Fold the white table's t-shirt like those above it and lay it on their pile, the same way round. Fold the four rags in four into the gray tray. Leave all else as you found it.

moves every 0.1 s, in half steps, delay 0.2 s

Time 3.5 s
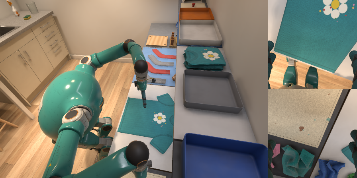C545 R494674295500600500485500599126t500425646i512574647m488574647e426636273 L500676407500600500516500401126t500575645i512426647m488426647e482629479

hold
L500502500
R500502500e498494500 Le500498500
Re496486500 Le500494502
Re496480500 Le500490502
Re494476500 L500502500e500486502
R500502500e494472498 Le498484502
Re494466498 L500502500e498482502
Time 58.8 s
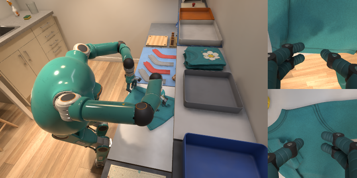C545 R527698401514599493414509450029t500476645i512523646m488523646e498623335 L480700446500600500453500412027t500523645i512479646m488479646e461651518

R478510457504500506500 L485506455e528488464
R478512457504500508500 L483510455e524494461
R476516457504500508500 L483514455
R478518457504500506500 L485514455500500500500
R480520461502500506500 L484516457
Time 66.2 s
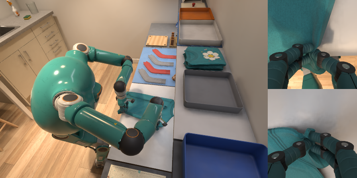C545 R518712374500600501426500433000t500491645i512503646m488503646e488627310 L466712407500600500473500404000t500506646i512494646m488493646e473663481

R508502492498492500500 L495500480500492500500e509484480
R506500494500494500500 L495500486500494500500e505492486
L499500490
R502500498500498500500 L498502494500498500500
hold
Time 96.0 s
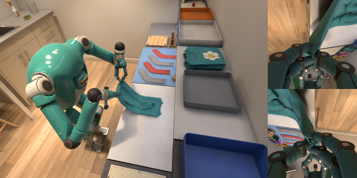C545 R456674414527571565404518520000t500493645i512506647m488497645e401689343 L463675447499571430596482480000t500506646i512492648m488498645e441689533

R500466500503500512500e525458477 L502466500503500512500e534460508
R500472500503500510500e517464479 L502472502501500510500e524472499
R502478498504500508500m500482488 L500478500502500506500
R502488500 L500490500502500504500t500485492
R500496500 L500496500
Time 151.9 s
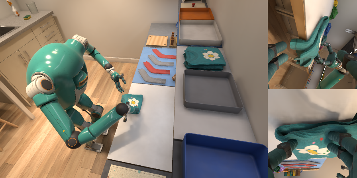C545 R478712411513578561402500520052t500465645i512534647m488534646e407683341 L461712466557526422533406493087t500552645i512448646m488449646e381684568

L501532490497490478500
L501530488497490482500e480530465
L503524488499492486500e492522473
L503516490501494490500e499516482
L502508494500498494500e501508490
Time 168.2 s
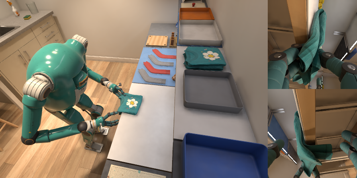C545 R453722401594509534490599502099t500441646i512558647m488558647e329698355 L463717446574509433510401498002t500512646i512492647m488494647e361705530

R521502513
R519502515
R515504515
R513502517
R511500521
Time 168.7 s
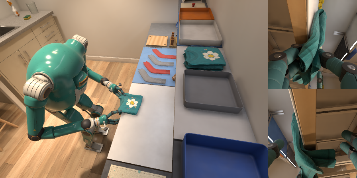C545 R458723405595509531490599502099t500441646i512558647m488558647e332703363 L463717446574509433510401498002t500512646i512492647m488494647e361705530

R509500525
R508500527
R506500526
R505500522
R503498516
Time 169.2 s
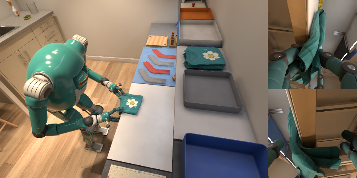C545 R461723411595509531490599502099t500441646i512558647m488558647e335706369 L463717446574509433510401498002t500512646i512492647m488494647e361705530

R501488510e497504524
R500480504e493502526
R500478502
R498480500
R490486501
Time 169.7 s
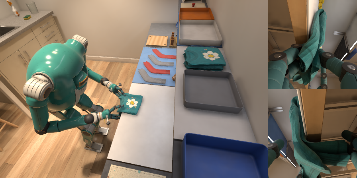C545 R461720414594509531490599502099t500441646i512558647m488558647e334707376 L463717446574509433510401498002t500512646i512492647m488494647e361705530

R482490505
R478494507
R476492507
R476492505
R478490505
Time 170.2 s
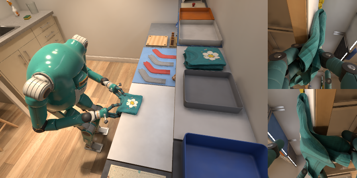C545 R457717415595509531490599502099t500441646i512558647m488558647e330706379 L463717446574509433510401498002t500512646i512492647m488494647e361705530

R480486505
R484482503
R486482503
R488480503
R490478503
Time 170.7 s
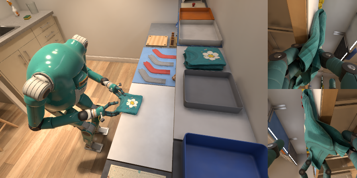C545 R452713416595509531490599502099t500441646i512558647m488558647e324704380 L463717446574509433510401498002t500512646i512492647m488494647e361705530

R492474502
R496478502
R498482502
R502488500
R508494500
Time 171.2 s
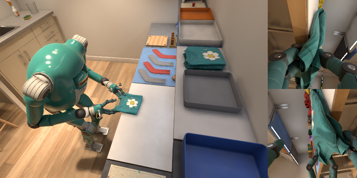C545 R450708416595509531490599502100t500441646i512558647m488558647e321702384 L463717446574509433510401498002t500512646i512492647m488494647e361705530

R518496499
R522498495
R526498496
R526498496
R520498495
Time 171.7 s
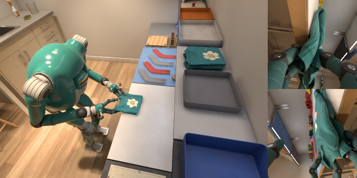C545 R454706416595509531490599502100t500441646i512558647m488558647e323704387 L463717446574509433510401498002t500512646i512492647m488494647e361705530

R514500497
R508500498
hold
hold
hold
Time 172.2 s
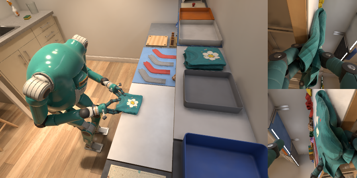C545 R458706415595509531490599502100t500441646i512558647m488558647e328706388 L463717446574509433510401498002t500512646i512492647m488494647e361705530

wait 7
R494500502
R488500503
R486498503
R486498503
R486498503
R488498503
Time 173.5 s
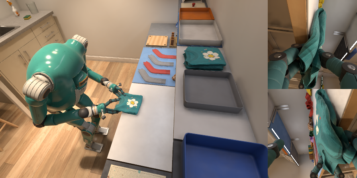C545 R455705416595509531490599502100t500441646i512558647m488558647e325705388 L463717446574509433510401498002t500512646i512492647m488494647e361705530

R492498502
hold
hold
hold
hold
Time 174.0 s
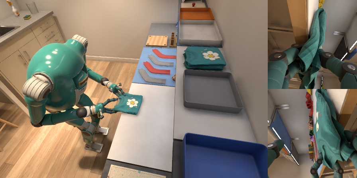C545 R453705416595509531490599502100t500441646i512558647m488558647e324704388 L463717446574509433510401498002t500512646i512492647m488494647e361705530

hold
R500504500t500504500i500498500m500498500
R500506500t500506500i500496500m500495500
R500506500i500496500
R500506500i500495500m500495500
R500506500i500495500m500495500
R500506500t500501500i500495500m500495500
R500506500t500502500i500495500m500495500
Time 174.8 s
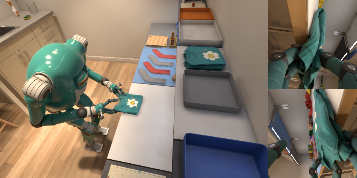C545 R453706416595509531490599502090t500447646i512554647m488553647e324704387 L463717446574509433510401498002t500512646i512492647m488494647e361705530

R500506500t500503500i500495500m500495500
R500506500t500503500i500495500m500495500
R500506500t500503500i500495500m500495500
R500506500t500504500i500495500m500495500
R500506500t500504500i500495500m500495500
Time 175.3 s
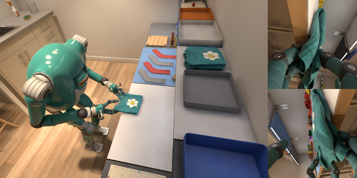C545 R453708416595509531490599502080t500449645i512547647m488546647e324704386 L463717446574509433510401498002t500512646i512492647m488494647e361705530

R498506500t500504500i500495500m500495500
R498506502t500504500i500495500m500495500
R500506502t500504500i500495500m500495500
R500506500t500505500i500495500m500495500
R500506500t500505500i500495500m500495500
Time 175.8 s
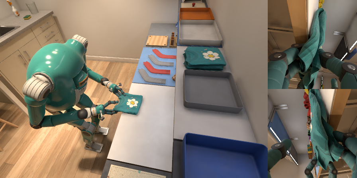C545 R453710416595509531490600502068t500455645i512540647m488539647e324704385 L463717446574509433510401498002t500512646i512492647m488494647e361705530

R500506500t500505500i500495500m500495500
R500506500t500505500i500495500m500495500
R500506500t500505500i500495500m500495500
R500504500t500505500i500495500m500495500
R500504500t500505500i500495500m500495500
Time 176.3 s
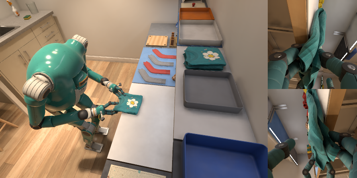C545 R453711416595509531490599502054t500462645i512534647m488532647e324704383 L463717446574509433510401498002t500512646i512492647m488494647e361705530

R500506500t500505500i500495500m500495500
R500506500t500505500i500495500m500495500
R500506500t500505500i500495500m500495500
R500506500t500505500i500495500m500495500
R500506500t500505500i500495500m500495500
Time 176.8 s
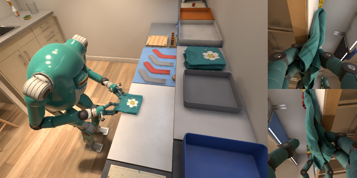C545 R453713416595509531490599502039t500469646i512527647m488525647e324704382 L463717446574509433510401498002t500512646i512492647m488494647e361705530

R500506500t500505500i500494500m500495500
R498506500t500505500i500494500m500495500
R498506500t500505500i500494500m500495500
R500506500t500505500i500494500m500495500
R500506500t500505500i500494500m500495500
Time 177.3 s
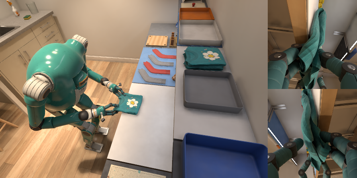C545 R453715416595509531490600502023t500477645i512518647m488517647e325704381 L463717446574509433510401498002t500512646i512492647m488494647e361705530

R500506500t500505500i500494500m500495500
R500506500t500505500i500494500m500495500
Rt500505500i500494500m500495500
Rt500505500i500494499m500494500
Rt500505500i500493499m500494500
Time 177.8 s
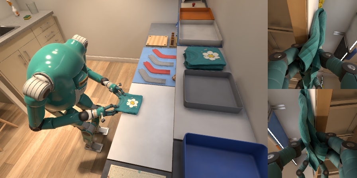C545 R453716416595509531490599502010t500484646i512511647m488511647e325704380 L463717446574509433510401498002t500512646i512492647m488494647e361705530

Rt500506499i500493499m500494499
Rt500502499i500493499m500493499
Rt500508497i500493497m500494497
Rt500520491i500485492m500485493
Rt500531483i500477487m500479488
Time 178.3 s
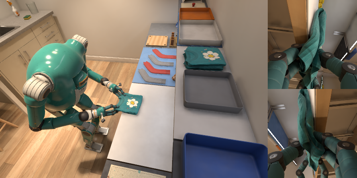C545 R453716416595509531490599502004t500485647i512507648m488505648e325704380 L463717446574509433510401498002t500512646i512492647m488494647e361705530

Rt500533480i500475485m500476486
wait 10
R500498500 L500496500
R502484500e502490502 L502484500500500498500e498488496
R504466500500500498500e502474508 L504466500e496474492
R504450500e499462518 L504450500500500498500e493462486
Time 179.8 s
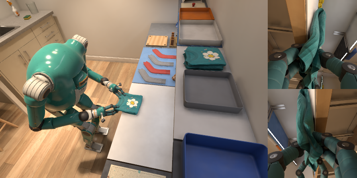C545 R453715416595509531490599502001t500487646i512506647m488505647e325703380 L463715446574508433509400498002t500512646i512492647m488494647e360705529

R502440498500500498500e496458528 L504440500500500498500e485458477
R502442498e496460528 L502442500e485460475
R502454500500500498500e497462520 L500454500e491462485
R500462500e497464518 L500462500500500500500e491462487
R498464500e495464518 L498466500e491464485
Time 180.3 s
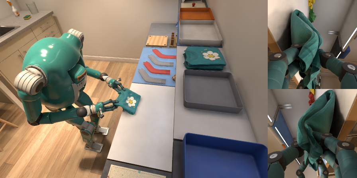C545 R454700416595506531493600502001t500487646i512506647m488505647e324693386 L465700446574507433507400498002t500513646i512492647m488494647e358694524

R496470500500500502500e495466520 L496470500e489466485
R494488502500500504500e493472516 L494488502502500504500e489470489
R492506502500500506500 L494506502502500506500e488484491
R494512502 L494512502e490496493
Le494502494
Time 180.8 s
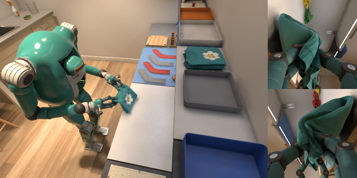C545 R453693416595507531492600502001t500487646i512506647m488505647e324686390 L464694446574508433508400498002t500513646i512492647m488494647e356687521

R502494500500500500500
hold
L502496500
hold
hold
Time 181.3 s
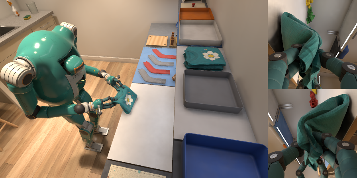C545 R453695417594510531489599502001t500487646i512506647m488505647e323686392 L463696446574509433510401498002t500513646i512492647m488494647e354687521

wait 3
Le507500510
Le515498525
Le520498531
Le518498529
Le517498525
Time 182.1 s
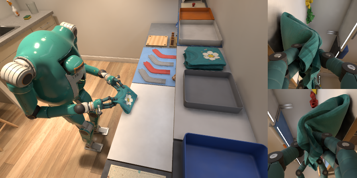C545 R453695417594509531490599502001t500487646i512506647m488505647e323685392 L463695446574509433510400498002t500513646i512492647m488494647e356687523

hold
Re504500472 Le507500510
R500500498e505500454
Re507500456
Re506500466
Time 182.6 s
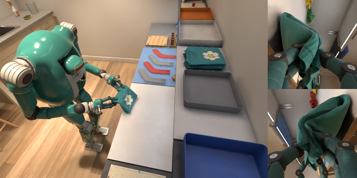C545 R453695417594510531489599502001t500487646i512506647m488505647e323685390 L463696446574509434510401498002t500513646i512492647m488494647e359686528

Re506500472
R502496500
R502492500500500502500e502500498 L500492498500500502500
R500488500502500506500e497500518 L500486498502500508500
R502478500503500512500e497502544 L502476498503500514500
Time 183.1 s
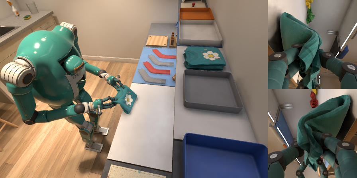C545 R453695416594510532489599502001t500487646i512506647m488505647e324685381 L463695446574509433510401498002t500513646i512492647m488494647e359686529

R504470498505500518500e502504562 L502468500505500518500
R508462498505500524500e516506571 L504460498505500522500
R510458497504500526500e532508566 L506456498504500526500
R514456495506502526500e550510545 L510454499504500528500e525506441
R516456495506502528500e563512518 L510456499506500528500e548508465
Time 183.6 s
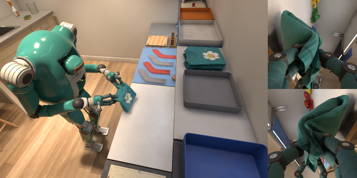C545 R454687416592523532474596505001t500487646i512506647m488505647e326686393 L464688445571523434526404495002t500512646i512492648m488494647e354687515

R520454495504500526500e574512504 L512454497507500524500e565510484
R522458495505500522500e578510494 L516458495505500522500e571508484
R528460496503500516500e581506489 L522458495503500518500e579504489
R535458492501502514500e585502477 L530458494503500514500e585500487
R541458490503502512500e592498475 L541460492503500512500
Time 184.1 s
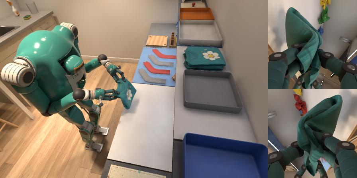C545 R459676415585541534453588510001t500488646i512506647m488505647e343689398 L467676445564541435547412491002t500512646i512492648m488494647e367689505

R543460490503500512500e591492483 L545460491503500512500t500470482
R543460490501500512500e593486491 L545458489503500512500i500527485
R543456492501500510500 L543456490501500510500
R537456492501500510500 L537456492502500508500
R530452494502500506500e573478478 L530452494502500506500
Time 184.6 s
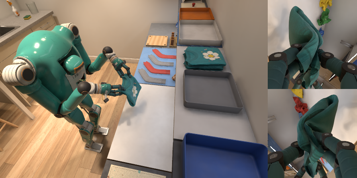C545 R470665413579550534443581512001t500488646i512506647m488505647e366688394 L478665443559550437557419488002t500512645i512491648m488494647e391687499

R526450494e562476464 L526452494e566476496
R524450493e557474453 L524452495e565474514
R524448495e555468443 L524448495e570470530
R524448495e556464435 L522448495e574464538
R522446495e554458433 L522448495e574460542
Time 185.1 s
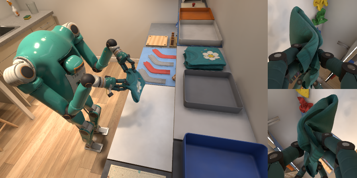C545 R477652411577553535440579513001t500488646i512506647m488505647e386681386 L486652441557553437560421488002t500512645i512491648m488494647e410681497

R520446495e551456447 L520446495e570454540
R520444495e549452453 L518444497e563452528
R518444497502500500500e546452461 L516444497e559450523
R514444497e542452466 L514444497e551452515
R510444497e540450466 L512444499e547452511
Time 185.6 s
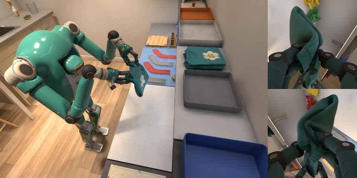C545 R483638410577553535440579512001t500488646i512506647m488505647e400670371 L492638440557553437560421488002t500512645i512491648m488494647e429670507

R506444498e536446464 L508444498e545450515
R504446500e532446464 L504446498e543448518
R502444500500500498500e531450476 L502444500e539446520
R502446500e527452480 L500446500498502498500e531454512
R500444500500500496500e523448475 L498446500
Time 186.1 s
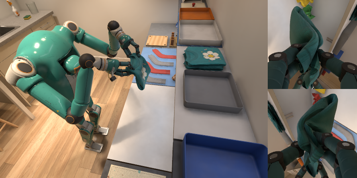C545 R485621409577553535440579513001t500488646i512506647m488505647e412653360 L494621439557553437560421488002t500512645i512491648m488494647e444653512

R500444498498500496500e523450479 L498446500500500496500e526456501
R498444500498500496500e521450481 L500444500500500496500e527448514
R500444500500500496500e519446479 L500444500498500496500e525448509
R500444500500500496500e517448483 L500444500
R500446500 L500446500500500498500
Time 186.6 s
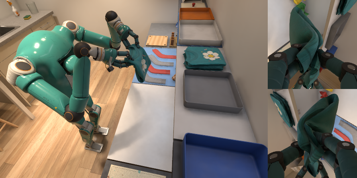C545 R485608409579551535442581512001t500488646i512506647m488505647e417642356 L494608439558551437558419488002t500512645i512491648m488494647e450643513

R500442500500500496500 L498444500500500496500e518450499
R500442500 L500444500498500496500e517444513
R498444500498500496500e514450495 L500444502498500496500e516446509
R498446500498500496500e509444482 L500444502
R500442500500500496500e509444486 L498442500498500496500
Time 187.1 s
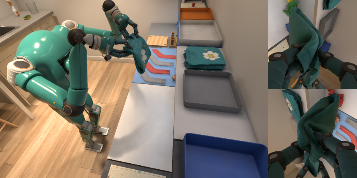C545 R486591410580548535445583512001t500488646i512506647m488505647e423627354 L494591439560548436555417488002t500512645i512491648m488494647e456627514

R500444500500500496500e510450501 L498444498
R500446500 L500448500500500498500e508450502
R500452500500500498500 L500454502500500496500e505448516
R500464500500500498500 L500466502e503462514
R500474500 L500474500
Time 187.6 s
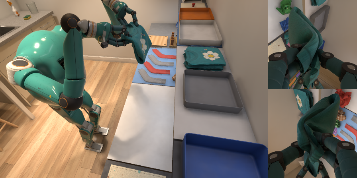C545 R486578409582546534447584511001t500488646i512506647m488505647e425616352 L494578439561547436553416489002t500512645i512491648m488494647e459617513

R500488500 L500486498
hold
R500498500
hold
hold
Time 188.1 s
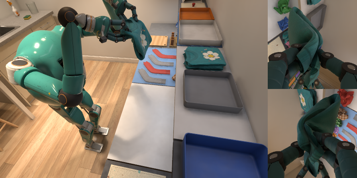C545 R486573409582546534448585511001t500488646i512506647m488505647e426611353 L494573439561546436552415489002t500512645i512491648m488494647e459611514

hold
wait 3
B506502500
B517505500
B531510500
B543515500
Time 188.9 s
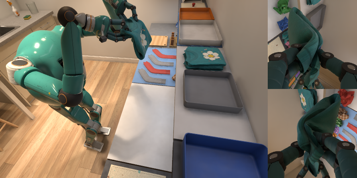C545 R486572409582545534448585511001t500488646i512506647m488505647e427611353 L495573439562546436551415489002t500512645i512491648m488494647e460611514

B552518500
B556519500
B557519500
B553518499
B545515499
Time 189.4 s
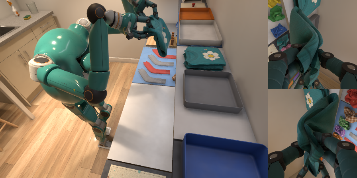C545 R514573413582546534448585511001t500488646i512506647m488505647e451611356 L523573443562546436552415489002t500512645i512491648m488494647e484611517

R496500500 B534512500
B522508500
hold
hold
B500500500
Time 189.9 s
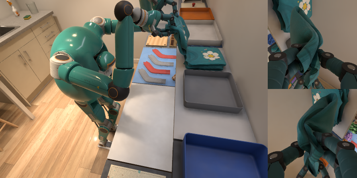C545 R535573415582546534448584511001t500488646i512506647m488505647e474611359 L544574445561546436552415489002t500512645i512491648m488494647e508611520

hold
hold
hold
hold
hold
